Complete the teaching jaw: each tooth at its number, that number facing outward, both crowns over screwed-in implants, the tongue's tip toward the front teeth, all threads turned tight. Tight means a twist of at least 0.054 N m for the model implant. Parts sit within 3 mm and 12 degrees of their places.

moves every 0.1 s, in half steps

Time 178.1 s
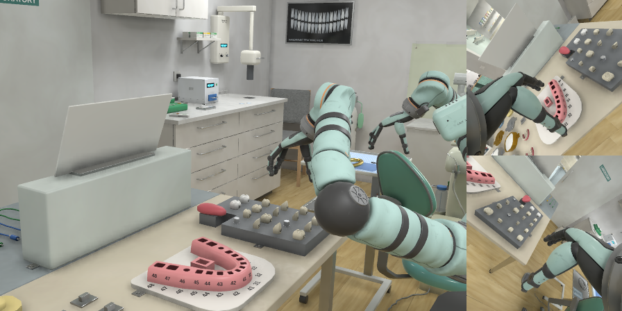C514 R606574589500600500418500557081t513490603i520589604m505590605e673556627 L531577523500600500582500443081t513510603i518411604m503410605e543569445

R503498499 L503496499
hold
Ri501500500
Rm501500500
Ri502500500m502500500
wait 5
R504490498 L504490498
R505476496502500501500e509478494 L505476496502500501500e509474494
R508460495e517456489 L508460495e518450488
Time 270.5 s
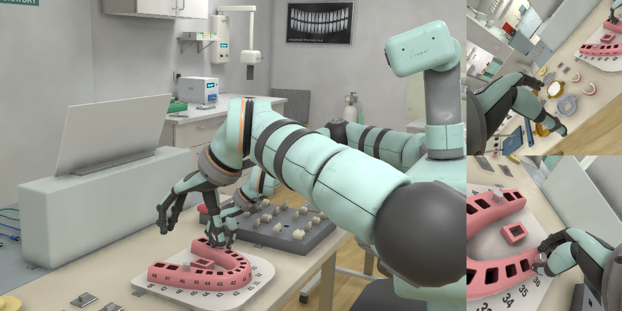C514 R490627538499600499402499517025t513520604i521558606m505558606e570564580 L482574426500600500586500449081t513510603i518411604m503410605e540542351

R502498501499396502500
R499496502501402503500t500501500i500498500m500499500
R499496502499402504500t500505500i500495500m500494500e502548501
R501496503499400504500
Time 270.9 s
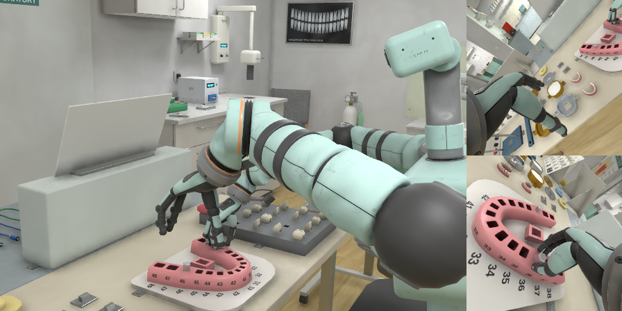C514 R490627538499600499417499444022t513522605i520556606m506556606e574569583 L481574425500600500586500449081t513510603i518411604m503410605e540543351

R502498501499396502500t500505500i500495500
R503496499499392502500t500501500i500499500m500499500
Rt501515495i499492497m499493496
R502498497498528499500t503526489i498487495m499487494
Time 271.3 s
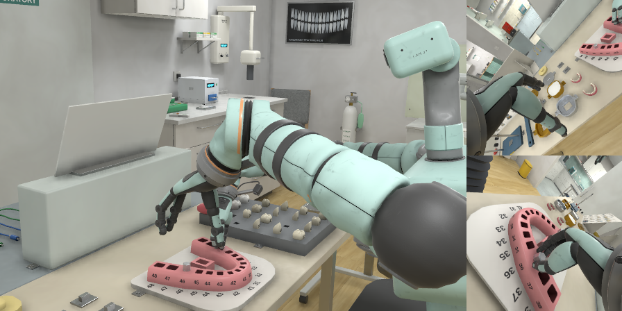C514 R490627538498600498470497405013t513525604i520551605m505551605e566578577 L481575426500600500586500449081t513510603i518411604m503410605e540543351

R503498499499588497500t503529486i498486494m499487493
R504498501498604499500t503529486e536444536
R504498498498602499500t503527487
R503496495497596498500t504524489i496490496m500489495
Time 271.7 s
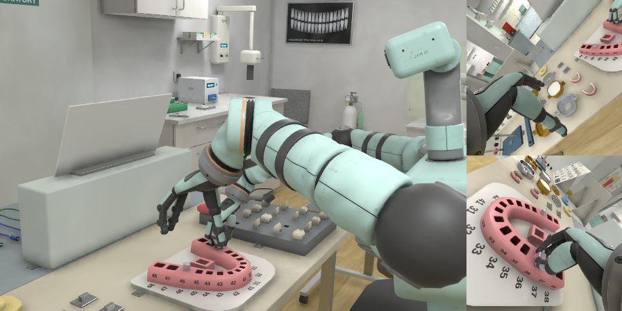C514 R490627538499600499415498448008t511529603i522549604m504549604e574567583 L482574426500600500586500449081t513510603i518411604m503410605e540543351

R503498495497592498500t504521491i496491497m500491496e494478494
R502498497497598498500t505517493i497493497m500493497e484510487
R502496497498606499500t504514495i498494498m501494498
R501496496498612499500t504511496i499495498m501496498
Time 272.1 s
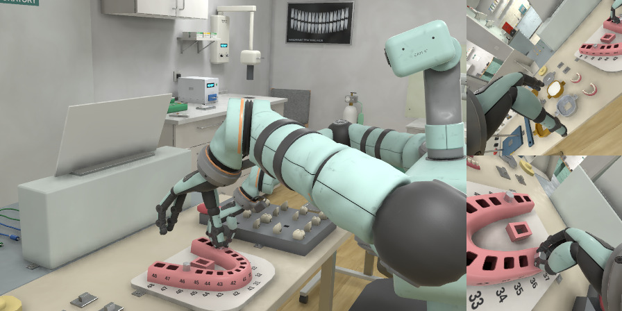C514 R490627538499600498402499520009t512529603i520551605m504550604e570564580 L482574426500600500586500449081t513510603i518411604m503410605e540542351

R499496497498612499500t502507498i499496499m501497499
R499496497498610499500t500503499i500498499m500499499e432476429
R499496497499602497500t499500500i499500500m499500500
R499494497501564498500t499499500i500501500m499501500
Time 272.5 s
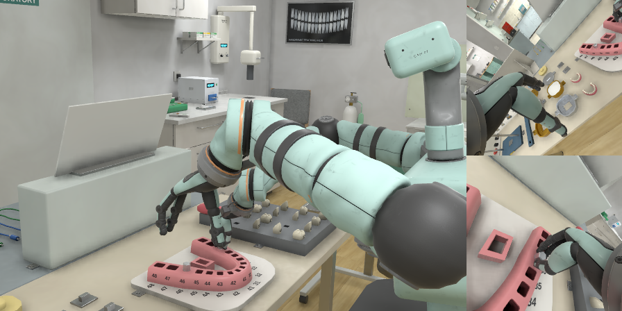C514 R490627538498600497448502585011t512527604i521551605m504550604e557560567 L481575425500600500586500449081t513510603i518411604m503410605e540543351

Rt500498500i499502500m500502500
R502496501502504501500t500498500i500503500m500502500
Rt500495500i500505500m500505500
Rt501495500i500505500m501506500
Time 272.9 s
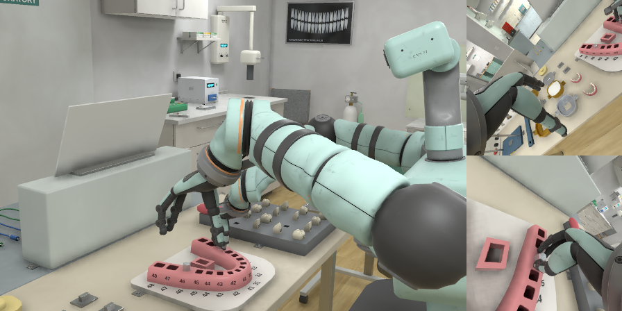C514 R490627538498600498457501590016t512525604i520554605m504553604e555559564 L481574426500600500586500449081t513510603i518411604m503410605e540543351

R503498499500492500500m501505501
R502498501500454500500t501498501m501502501
R503498502502414501500m501500501
R505498503502394504500
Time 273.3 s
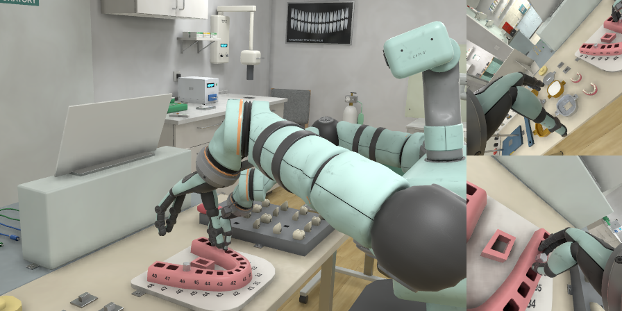C514 R490627538499600498429501571024t512521604i520558605m505558605e560562571 L481575425500600500586500449081t513510603i518411604m503410605e540543351

R505498503501390503500e564526563
R503498502501390503500
R503498499501390503500t500503500i500499501m500497500
R502498501501396503500t499505500i500497501m500495500
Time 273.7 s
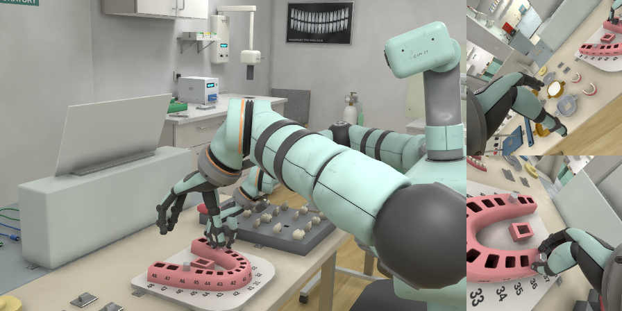C514 R490627538500600499400500495023t513522605i520558605m505557605e572566582 L481574425500600500586500449081t513510603i518411604m503410605e540543351

R499498504499404504500t499505500i500496500m500495500
R499498504499402504500t499505500i500494500m500495500e501556498
R501498503501398503500t500510497i499494498m500495498
R502498501498458503500t502524490i498488496m499489495
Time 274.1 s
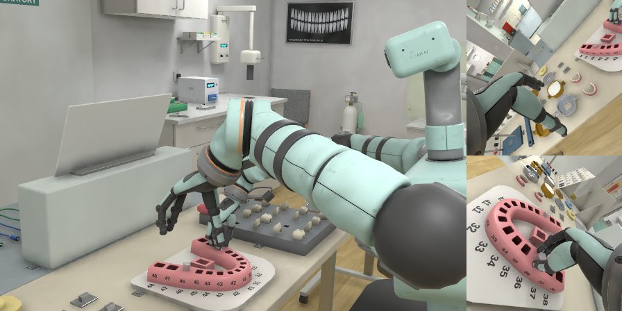C514 R490627538499600500431499428013t514526605i520552605m505551605e573574582 L481574425500600500586500449081t513510603i518411604m503410605e540543351

R500498500497544501500t504536480i497483492m499483490
R501498498498590499500m499484491
R502498497496596499500i498483493m500484492
R501496496497596498500t503533482m502487493
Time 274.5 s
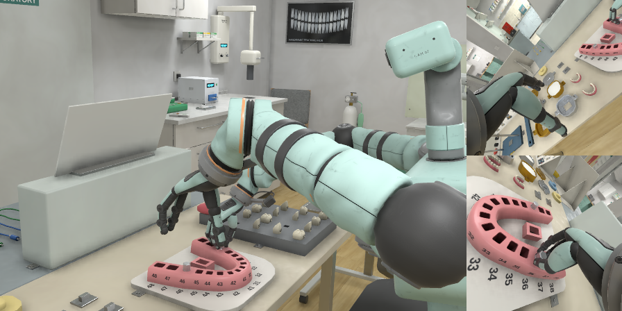C514 R490627539499600498404498471007t514530603i519552605m502548604e574567584 L482574426500600500586500449081t513510603i518411604m503410605e540543351

R501496496497602498500t503530484m502488494
R500496493497608501500t502527487i496487495m500489494
R499496494498610499500t503521491i496491497m501493496
R498496496499610497500t505514495i496494498m502497498
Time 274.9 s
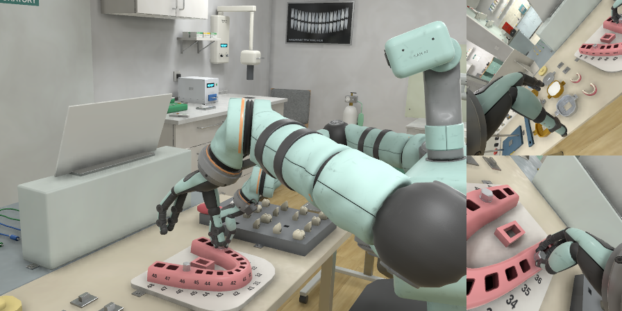C514 R490627538498600497413500548006t510530603i522550605m503547604e566564577 L482574426500600500586500449081t513510603i518411604m503410605e540543351

R498496496499610497500t505509497i497496498m502499499e428470420
R498496496501590498500t504506498i498498499m501500499
R497496498501550498500t503505499i498498500m501500500e467476452
Rt502503500i499499500
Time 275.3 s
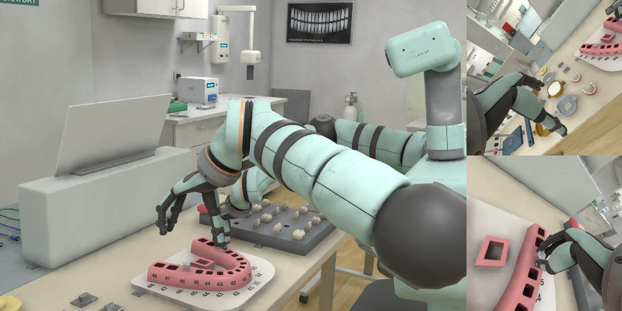C514 R490627538498600498458501591009t509529603i520551605m505549604e555558564 L481574425500600500586500449081t513510603i518411604m503410605e539543351

R498496499500500500500t501501500i500499500m500499500
R500496500500494500500t501501500i501501500m499499500
Rt501500500i501502500m499500500
R501496498t501499500i501503500m500501500
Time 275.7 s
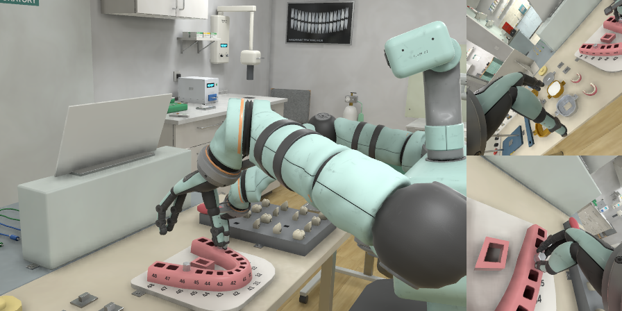C514 R490627538498600498457501590012t508527604i521552605m504550605e555558564 L481574425500600500586500449081t513510603i518411604m503410605e540543351

Rt501499499i501503500m500502499
Rt503493499i500506500m500507499
R503498499500480500500t503495499i500504500
R503498499502436501500t503495500i499502500m501506500
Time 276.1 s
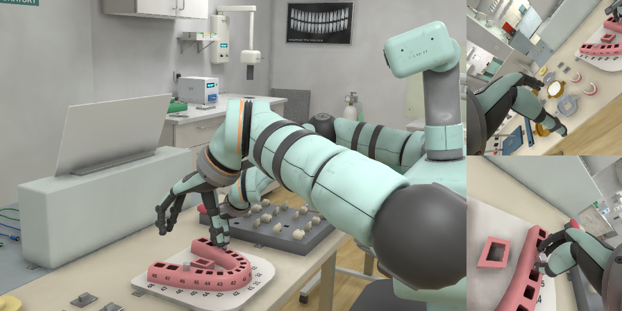C514 R490627538498600498451501587021t511522603i521557605m504555604e556558565 L481575425500600500586500449081t513510603i518411604m503410605e540543351

R503496502501402503500t502498501m501502501
R505496503501392503500t501500501
R505498503502390504500
R504498501501388503500i500501500e554514545
